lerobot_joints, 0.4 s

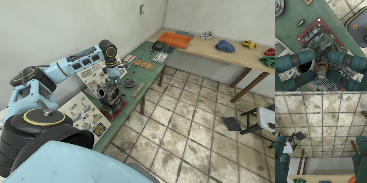R joints -13 91 31 128 90 -88 -51, 419 -340 1137, 34 0 -94, 0 100 0, 112, tips 19 -66 131, 19 66 131, -19 66 131, -19 -66 131. L joints 43 74 -39 105 80 -98 73, 438 396 1021, 0 0 -100, -66 -75 0, 18, tips 19 17 109, 19 -17 109, -19 -17 109, -19 17 109. Torso joints 768. Base. Head 31 49. Camera 119 41 1465, 56 34 -75, 52 -85 0
{"right_j1.pos": -13.2, "right_j2.pos": 91.4, "right_j3.pos": 31.0, "right_j4.pos": 128.2, "right_j5.pos": 89.7, "right_j6.pos": -87.5, "right_j7.pos": -51.0, "right_grip.pos": 100, "right_thumb_x.pos": 18.6, "right_thumb_y.pos": -66.0, "right_thumb_z.pos": 131.1, "right_index_x.pos": 18.6, "right_index_y.pos": 66.0, "right_index_z.pos": 131.1, "right_middle_x.pos": -18.6, "right_middle_y.pos": 66.0, "right_middle_z.pos": 131.1, "right_ring_x.pos": -18.6, "right_ring_y.pos": -66.0, "right_ring_z.pos": 131.1, "left_j1.pos": 43.4, "left_j2.pos": 74.2, "left_j3.pos": -39.1, "left_j4.pos": 104.7, "left_j5.pos": 80.0, "left_j6.pos": -97.8, "left_j7.pos": 73.2, "left_grip.pos": 16, "left_thumb_x.pos": 18.5, "left_thumb_y.pos": 16.9, "left_thumb_z.pos": 109.4, "left_index_x.pos": 18.6, "left_index_y.pos": -17.0, "left_index_z.pos": 109.0, "left_middle_x.pos": -18.6, "left_middle_y.pos": -16.8, "left_middle_z.pos": 109.2, "left_ring_x.pos": -18.6, "left_ring_y.pos": 17.0, "left_ring_z.pos": 109.2, "t1.pos": 767.8, "forward.pos": 0.0, "left.pos": 0.0, "turn_left.pos": 0.0, "pan.pos": 31.4, "tilt.pos": 48.7}

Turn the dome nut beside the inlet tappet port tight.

{"right_j1.pos": -13.3, "right_j2.pos": 91.3, "right_j3.pos": 31.0, "right_j4.pos": 128.1, "right_j5.pos": 89.7, "right_j6.pos": -87.5, "right_j7.pos": -51.1, "right_grip.pos": 100, "right_thumb_x.pos": 18.6, "right_thumb_y.pos": -65.8, "right_thumb_z.pos": 131.2, "right_index_x.pos": 18.6, "right_index_y.pos": 65.7, "right_index_z.pos": 131.2, "right_middle_x.pos": -18.6, "right_middle_y.pos": 65.7, "right_middle_z.pos": 131.2, "right_ring_x.pos": -18.6, "right_ring_y.pos": -65.7, "right_ring_z.pos": 131.2, "left_j1.pos": 44.1, "left_j2.pos": 72.7, "left_j3.pos": -39.3, "left_j4.pos": 106.0, "left_j5.pos": 79.5, "left_j6.pos": -99.1, "left_j7.pos": 75.0, "left_grip.pos": 15, "left_thumb_x.pos": 18.5, "left_thumb_y.pos": 16.9, "left_thumb_z.pos": 109.3, "left_index_x.pos": 18.6, "left_index_y.pos": -17.2, "left_index_z.pos": 108.5, "left_middle_x.pos": -18.6, "left_middle_y.pos": -16.6, "left_middle_z.pos": 108.8, "left_ring_x.pos": -18.6, "left_ring_y.pos": 16.6, "left_ring_z.pos": 109.3, "t1.pos": 767.8, "forward.pos": 0.0, "left.pos": 0.0, "turn_left.pos": 0.0, "pan.pos": 31.4, "tilt.pos": 48.7}
